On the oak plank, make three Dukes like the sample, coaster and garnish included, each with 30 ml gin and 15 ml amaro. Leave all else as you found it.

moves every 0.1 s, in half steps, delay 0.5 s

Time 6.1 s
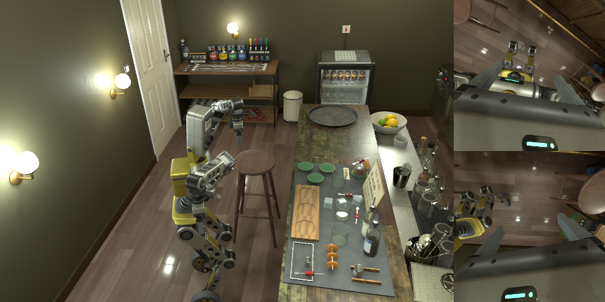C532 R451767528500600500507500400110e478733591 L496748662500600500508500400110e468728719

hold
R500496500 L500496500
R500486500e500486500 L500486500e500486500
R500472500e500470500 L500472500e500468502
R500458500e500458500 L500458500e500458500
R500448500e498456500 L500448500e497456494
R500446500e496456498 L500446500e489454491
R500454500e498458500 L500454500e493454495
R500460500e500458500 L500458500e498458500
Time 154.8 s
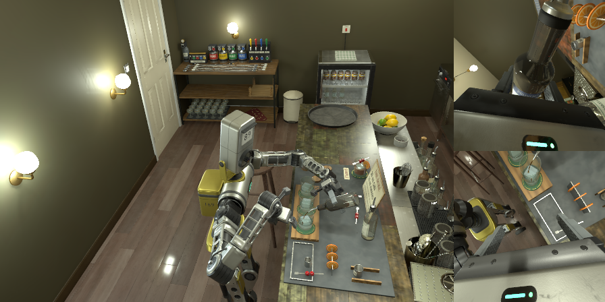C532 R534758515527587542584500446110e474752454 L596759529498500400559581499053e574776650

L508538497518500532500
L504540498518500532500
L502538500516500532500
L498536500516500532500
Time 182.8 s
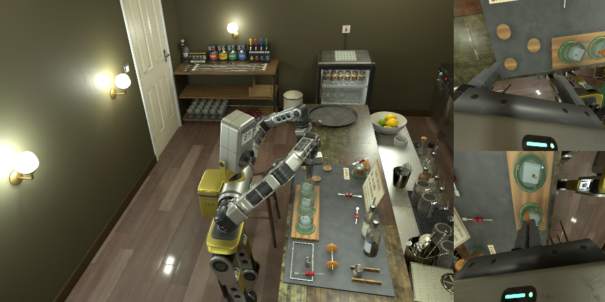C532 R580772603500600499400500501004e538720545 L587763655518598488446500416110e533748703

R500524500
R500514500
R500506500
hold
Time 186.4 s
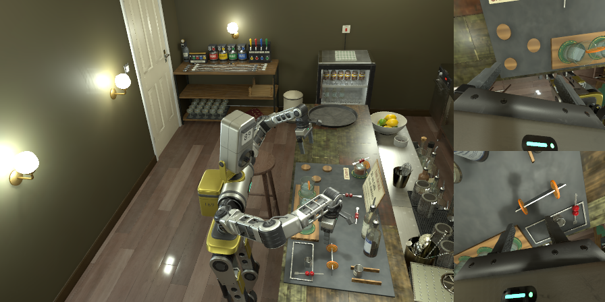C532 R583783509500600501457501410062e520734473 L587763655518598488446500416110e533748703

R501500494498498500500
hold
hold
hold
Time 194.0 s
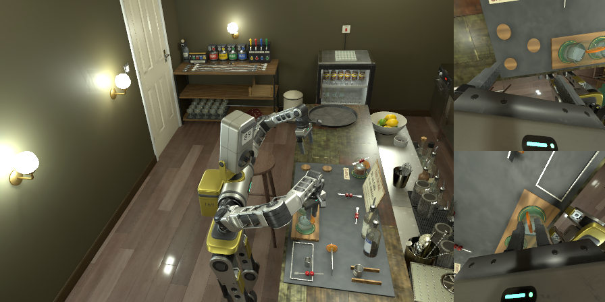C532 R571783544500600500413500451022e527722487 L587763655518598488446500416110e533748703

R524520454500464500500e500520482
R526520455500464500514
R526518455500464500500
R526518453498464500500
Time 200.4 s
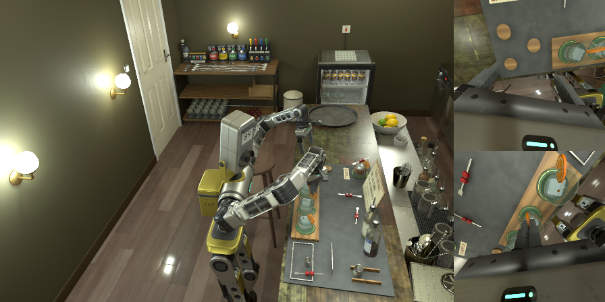C532 R578772572500600499414499449004e537717513 L587763655518598488446500416110e533748703

hold
R502518500498498500500
R502534498
R502542498e506510499
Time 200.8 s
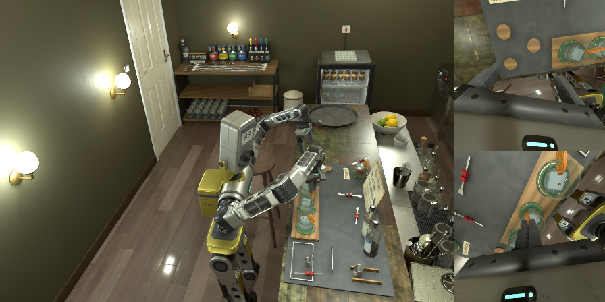C532 R578771574500600500412500452004e537717514 L587763655518598488446500416110e533748703

R502540498e506508499
R500532500
R500524500
R500514500
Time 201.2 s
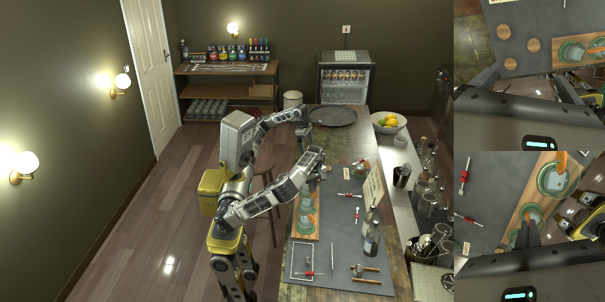C532 R578773574500600500413500452004e537717514 L587763655518598488446500416110e533748703

hold
R500502498
R500502498500500500518
R500500500
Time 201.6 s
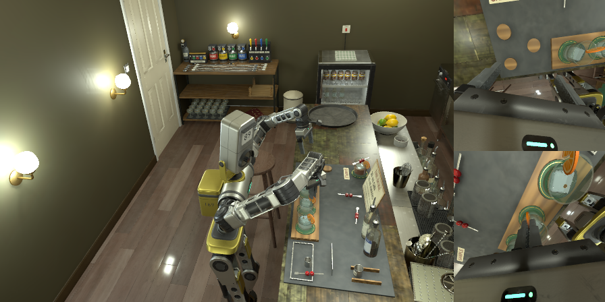C532 R578781574500600499413500451004e539720514 L587763655518598488446500416110e533748703

hold
hold
R500500500
hold
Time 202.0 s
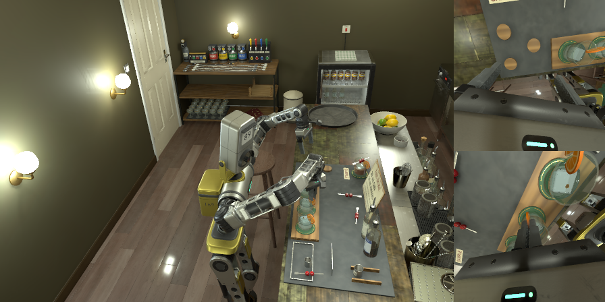C532 R578783574500600500413500451004e539720514 L587763655518598488446500416110e533748703

hold
R500472498
R499446490500498500500
R493450455496490498500
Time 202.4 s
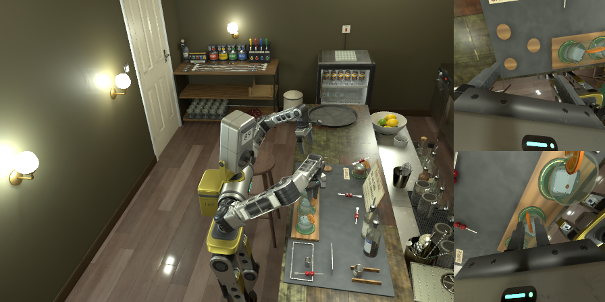C532 R578783574500600500413500451022e539720514 L587763655518598488446500416110e533748703

R490472418495480495514e467486436
R488492394495474495500e460494417
R485506387495474495514e458504410
R485512387495474493500e454512410
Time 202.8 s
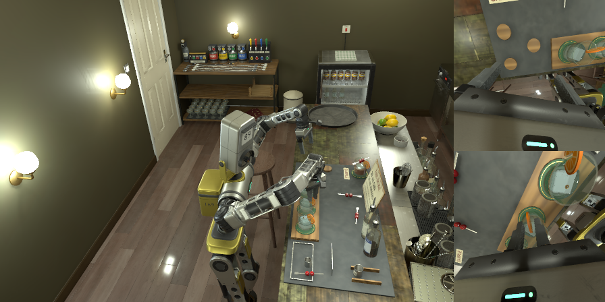C532 R578781574500600499413500451022e539720514 L587763655518598488446500416110e533748703

R487512390495472493513
R487512390493472493500
R485512387493474495500
R485512387493474495500
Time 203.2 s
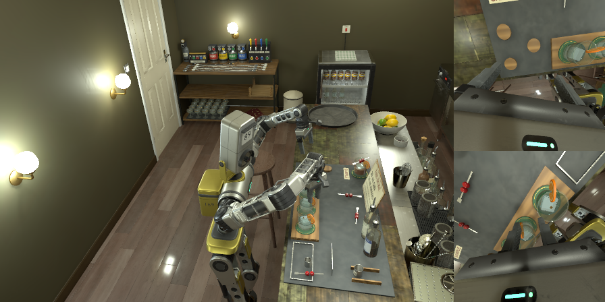C532 R577774559503600497420501441036e532717502 L587763655518598488446500416110e533749703

R485512389493474493500e433534434
R487512390493474493500e431536439
R487510390495472493500e430540445
R487512390495472495500
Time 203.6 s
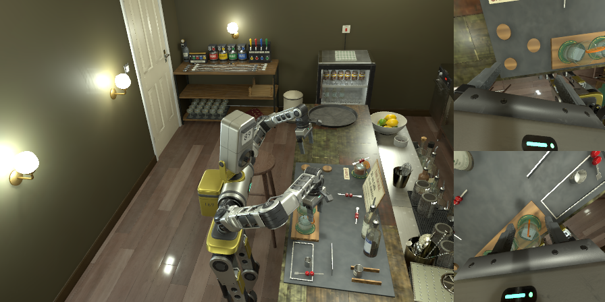C532 R574776535509599494433502425062e522721483 L587763655518598488446500416110e533748703

R486514394493474495500
R489528410493478495500
R492538433495484495500
R496536463498492498500
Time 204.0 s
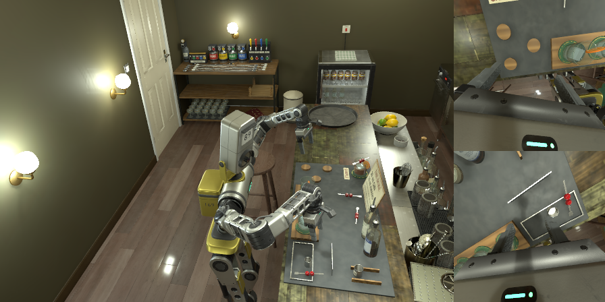C532 R571779511516598492449501414062e508729467 L587763655518598488446500416110e533748703

R500526486
R500516498
R500510500
hold
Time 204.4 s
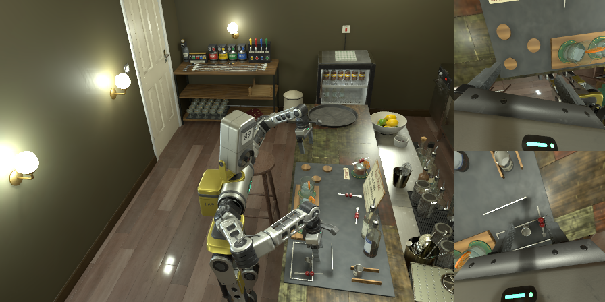C532 R568783488521597492466499406062e494740458 L587763655518598488446500416110e533748703

hold
hold
R506522501500498500460
R510546499498498500460
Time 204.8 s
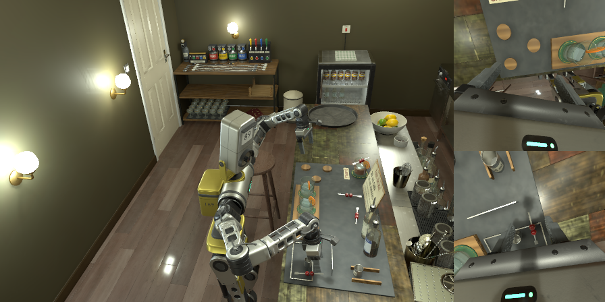C532 R568789483522597492470499405062e491744456 L587763655518598488446500416110e533748703

R513558495498500500466e506508499
R513552495e508504501
R508540497
R504526498
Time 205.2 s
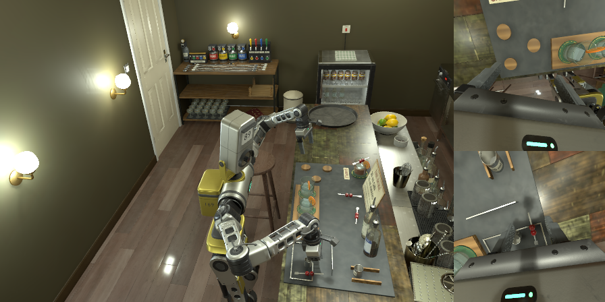C532 R568789483522597492470499405062e491744456 L587763655518598488446500416110e533748703

R502514498
R502506498
hold
hold
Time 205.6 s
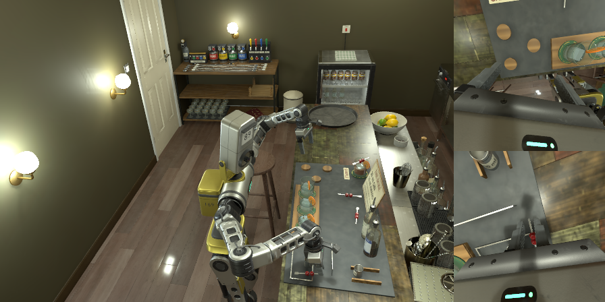C532 R570800483523597491470498405020e493746456 L587763655518598488446500416110e533748703

R500500500502500500493
hold
R500500500500500500500
hold
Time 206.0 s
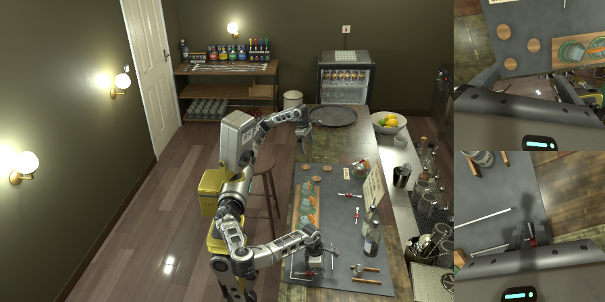C532 R571804482523597491470498405020e493747456 L587763655518598488446500416110e533748703

hold
hold
R500500500500500500496
hold
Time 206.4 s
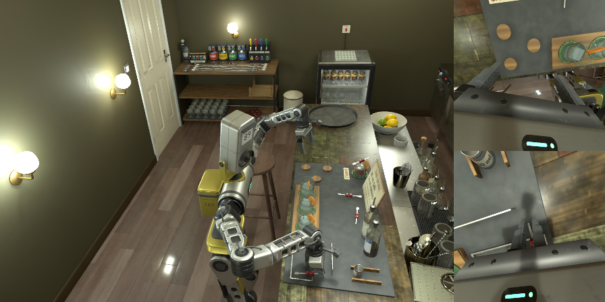C532 R571804482523597492470499405013e493747456 L587763655518598488446500416110e533748703

R500500500500500500497
hold
R500500500500500500497
hold
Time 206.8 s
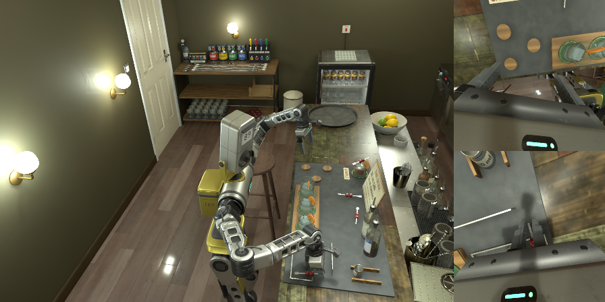C532 R571804482523597492470499405013e493747456 L587763655518598488446500416110e533748703

hold
R500500500500500500505
hold
hold
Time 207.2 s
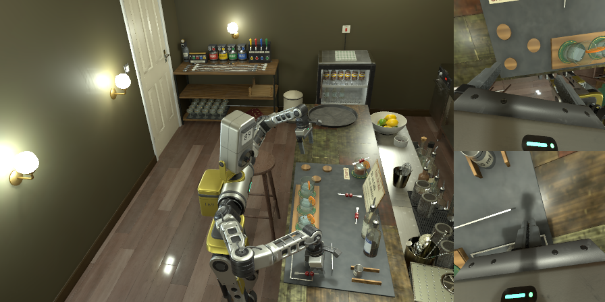C532 R571804482523597492470499405003e493747456 L587763655518598488446500416110e533748703

hold
hold
R500472504
R500446514500496500500
